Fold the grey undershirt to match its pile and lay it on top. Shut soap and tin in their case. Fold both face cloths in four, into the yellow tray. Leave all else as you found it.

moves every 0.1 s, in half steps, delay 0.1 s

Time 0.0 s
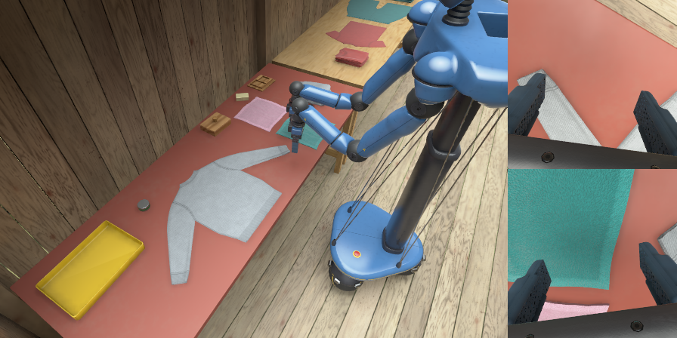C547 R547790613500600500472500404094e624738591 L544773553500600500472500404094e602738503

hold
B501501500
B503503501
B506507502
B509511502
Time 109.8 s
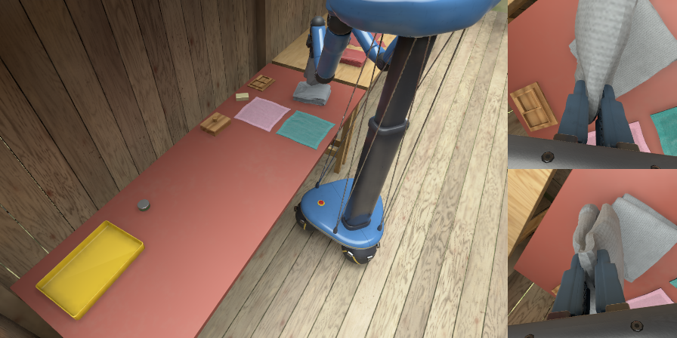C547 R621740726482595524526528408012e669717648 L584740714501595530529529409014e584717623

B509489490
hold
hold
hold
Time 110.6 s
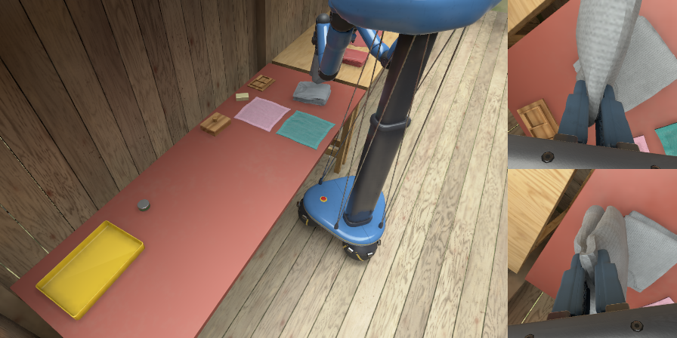C547 R629739730483595525523529407012e674717652 L591740720503595531526529408014e589717630

hold
hold
hold
hold
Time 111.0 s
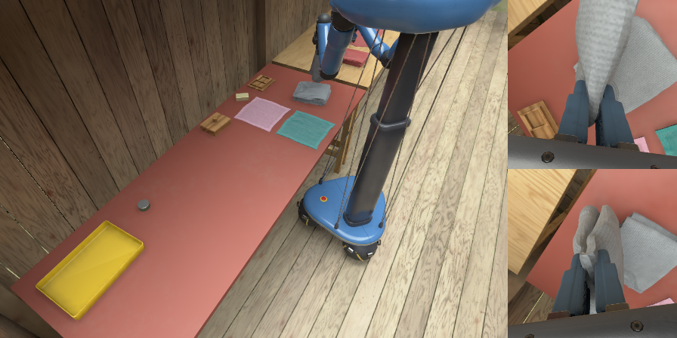C547 R630740731483595525523528407012e675717653 L592740721503595530526529408014e589717630

hold
hold
hold
hold
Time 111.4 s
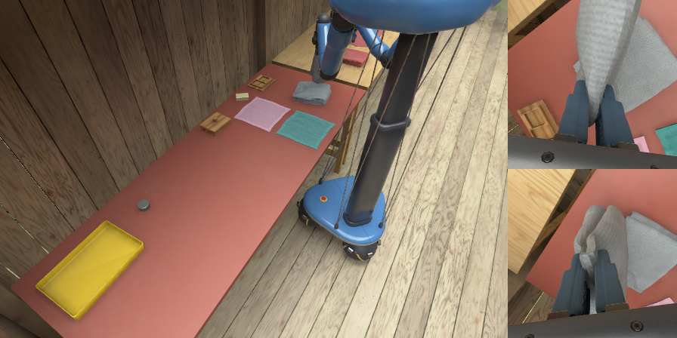C547 R629740731483595525523529407012e675717653 L591740721503595531526529408014e589717630

hold
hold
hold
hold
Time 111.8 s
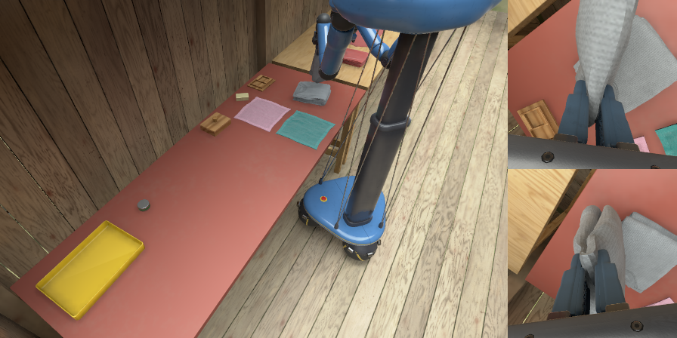C547 R629740731483595525523529407012e675717653 L592740721503595531526529408014e589717630

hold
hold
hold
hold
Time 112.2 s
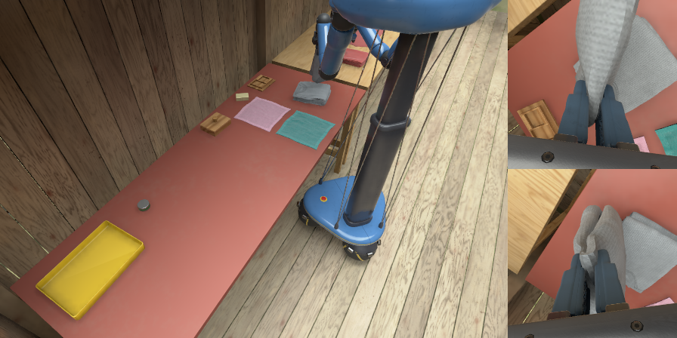C547 R630740731483595525523529407012e675717653 L592740721503595531526529408014e589717630

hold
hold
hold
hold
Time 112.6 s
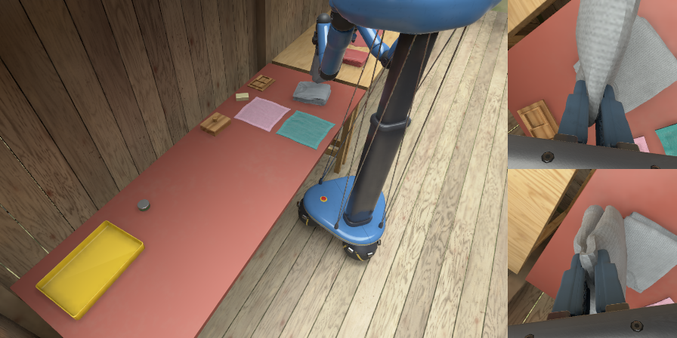C547 R629740731483595525523529407012e675717653 L591740721503595531526529408014e589717630

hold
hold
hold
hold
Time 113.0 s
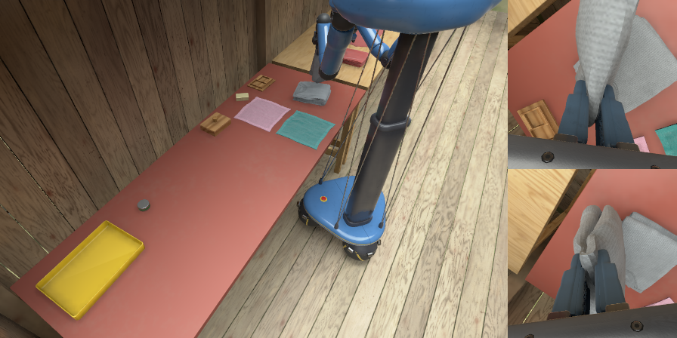C547 R629740731483595525523529407012e675717653 L592740721503595531526529408014e589717630

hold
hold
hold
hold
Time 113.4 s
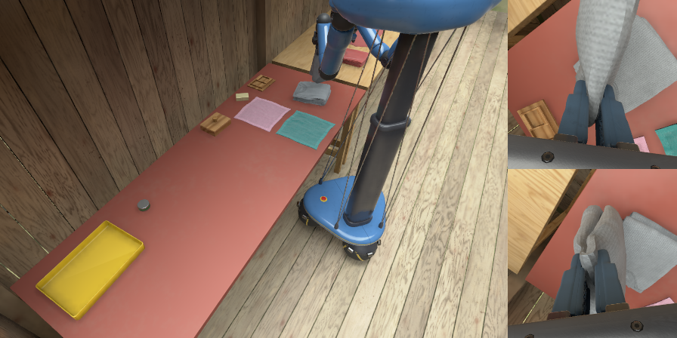C547 R629740731483595525523529407012e675717653 L592740721503595531526529408014e589717630

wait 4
R497498495498504502500 L496500501500504502500
R493498493496510501500 L491500507498510502500
R489500488494516501500 L484498510497516504500
R484500486492518503500 L480498513497518504500
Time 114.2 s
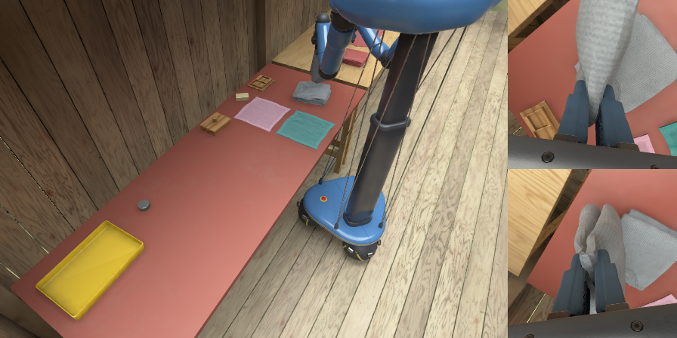C547 R628740730483596524518527405012e674717653 L590740722503596529521528406014e588717631

R482498485489520505500 L478498513497520504500
R480498483489522505500 L478498515497524504500
R480498481489522505500 L478498515497524506500
R480498481489522505500 L480500513497524506500
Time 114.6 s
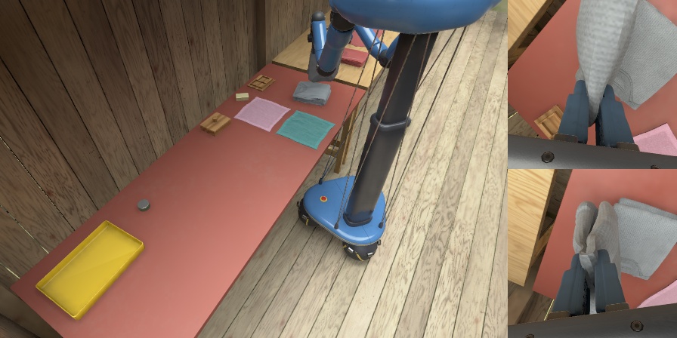C547 R624740726484597519503520402012e672716653 L585740725505596527505527404014e586715635

R478498483489524505500 L480498515497524504500
R478500485489524505500 L480498515497522504500
R478500485491522505500 L480498513497522504500
R478498483491522505500 L482500512497524504500
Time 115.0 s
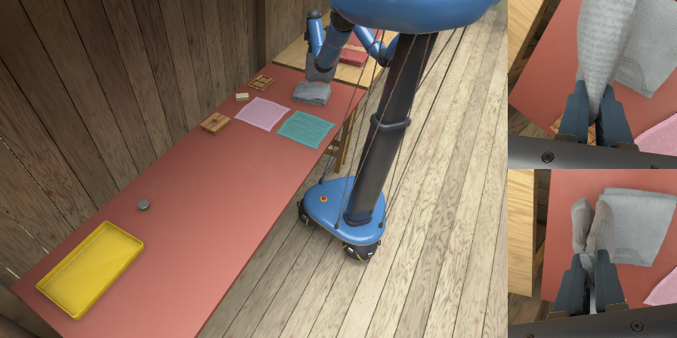C547 R619740723483598514485512402012e670716654 L581740728506597524487524404014e584712640

R476498483491522507500 L482498512497524504500
R476498483491522507500 L484498512497524504500
R476500483491524507500 L486500512498524502500
R476500483489524507500 L484498514498524502500
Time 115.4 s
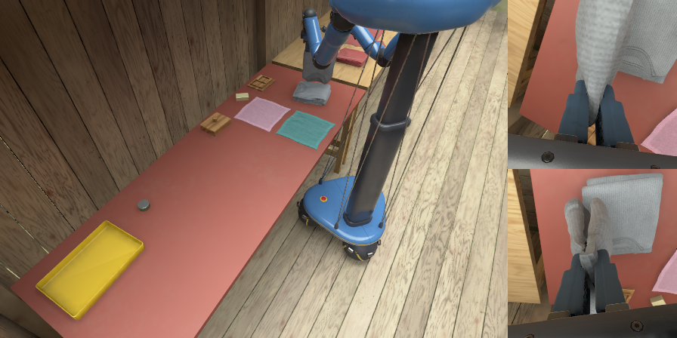C547 R614740719481598511468504405012e668715654 L577740731508598520469522407014e582709644

R474500484489522507500 L484498514497524504500
R472498484491522507500 L486498514498524502500
R472498484491522507500 L486500512498522502500
R472500484491522507500 L488500513500522502500
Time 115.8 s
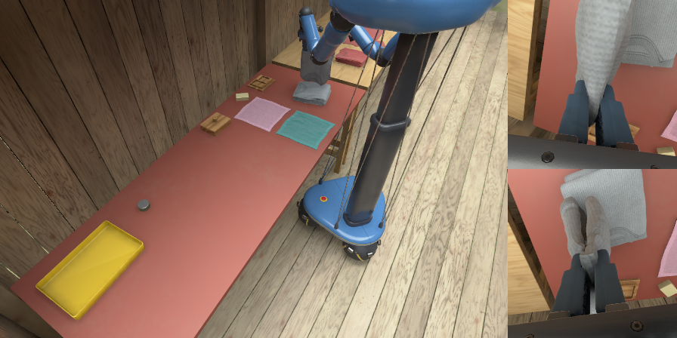C547 R608740716478597507452495412012e666715654 L574740734510598516453519414014e580706648

R472500486491522509500 L488500513500524502500
R472500486491522509500 L488500513498524502500
R472500486491522509500 L490500511498524502500
R470500486491524507500 L490500511500524502500
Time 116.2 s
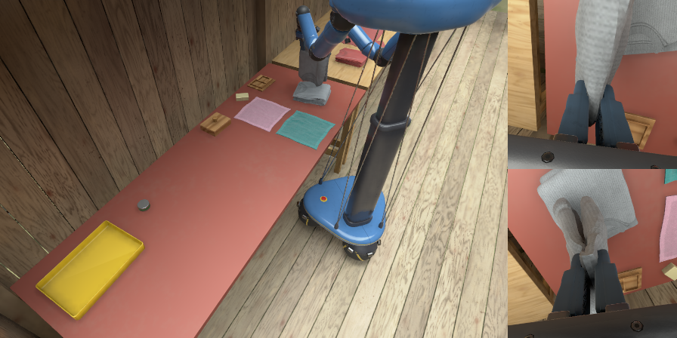C547 R602740713473596504439486422012e665714653 L571740737512598513438518423014e578702652

R469500488493524507500 L491500509500524500500
R469500488493522507500 L491498509500524500500
R472500486491522509500 L493500507500524500500
R469500488493522509500 L493500507500522500500
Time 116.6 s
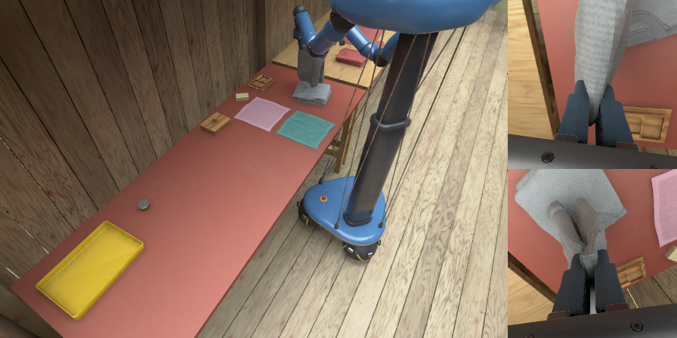C547 R595741710469595503427478435012e663714653 L569740739514598510425517436014e576699656

R469502490493522509500 L493500507498522500500
R469500490492522511500 L495500507498524500500
R469500490492520513500 L495502509500524500500
R469502492494520513500 L495502507500524500500
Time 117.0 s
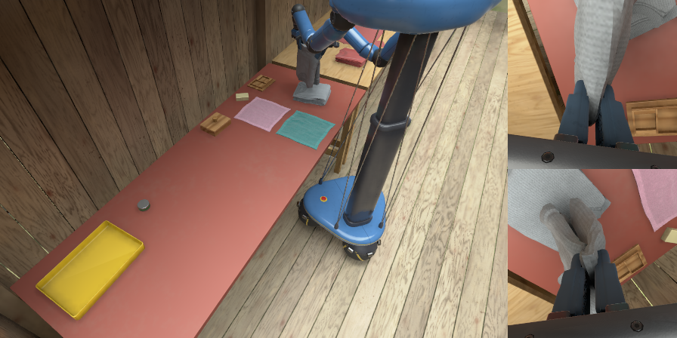C547 R588741708462593503420469449012e662714652 L568741741516599507415517450014e575695659

R467502493494522511500 L495500505500524500500
R467500491492522511500 L495500505502522500500
R467500491492522513500 L495502505502522500500
R467502493494522513500 L495502503500524498500
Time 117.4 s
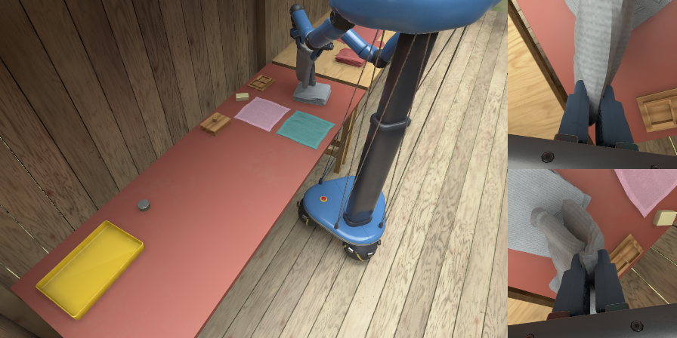C547 R580742706455589505416460464012e661714650 L567741743517598504408517465014e574692662

R466502495494520513500 L495502503500524498500
R466502495494520513500 L495502503500522500500
R468502496494522513500 L498504502502522500500
R468504498492522513500 L498502502502524498500
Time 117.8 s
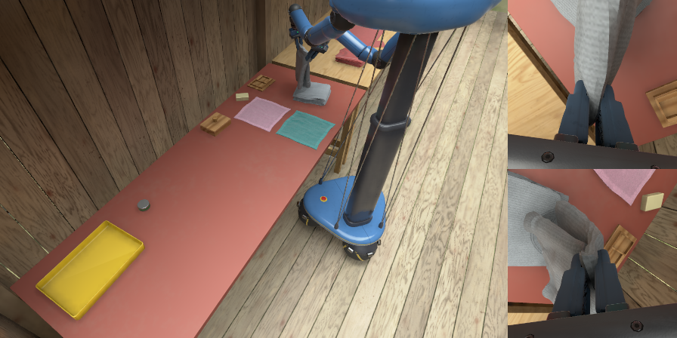C547 R573742705448585509416450480012e661715649 L566743743518598501403518482014e572688664

R468504498492520513500 L498502502502524498500
R468502498492520513500 L496502499502524500500
R468504500492520513500 L496504499500524500500
R465504501494520513500 L498504500500524498500
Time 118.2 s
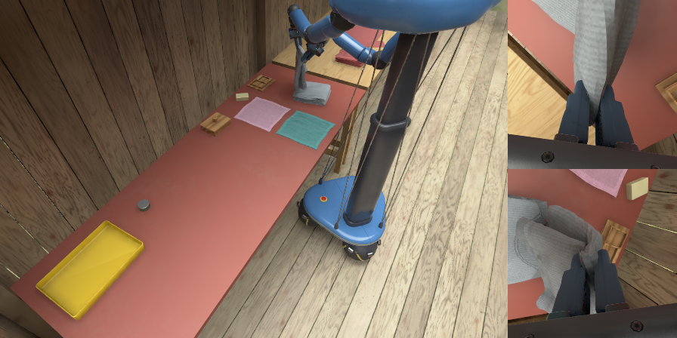C547 R565744705442580513419442496012e660715648 L565743744519598499402519500014e572686666

R465504501492520513500 L498504500502524498500
R465504501492520513500 L496506497502522498500
R465504501492520515500 L496504497502524498500
R467506502492520515500 L498506498502524498500
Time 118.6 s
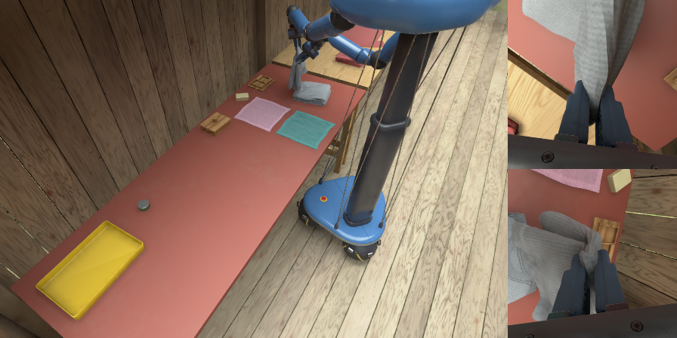C547 R558745706436575518426434511012e658714647 L564745743520598496404520517013e571683668

R469506502492518515500 L498506498502522500500
R471506502492516513500 L499504496502520500500
R477504503494512511500 L499502496502516498500
R484502502497508508500 L498502498500512498500
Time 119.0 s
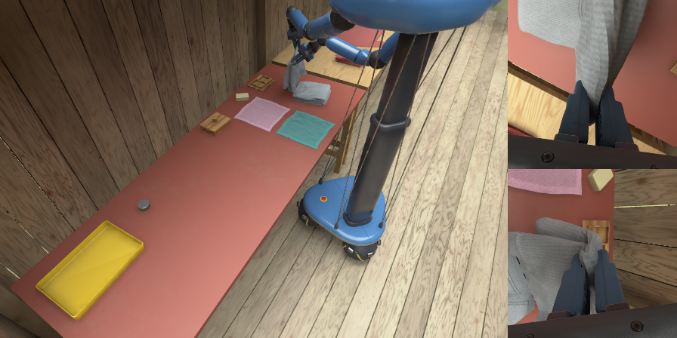C547 R551747706432569522435428524012e656713647 L564746743520598494408520533013e571682668

R492500501497506504500
R498498500
R500498500500500502500
hold
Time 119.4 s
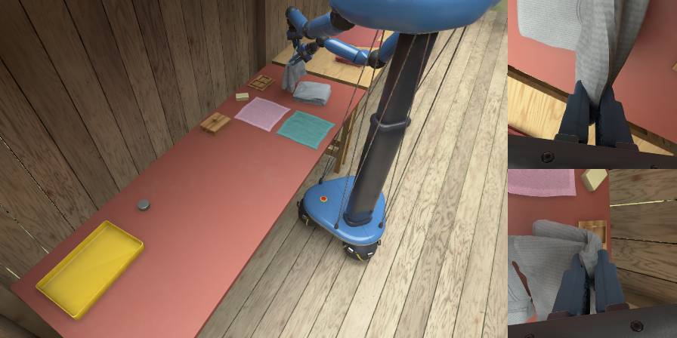C547 R549747707431568523437427527012e655713647 L564746743520598493409521536013e570680669

hold
hold
hold
hold
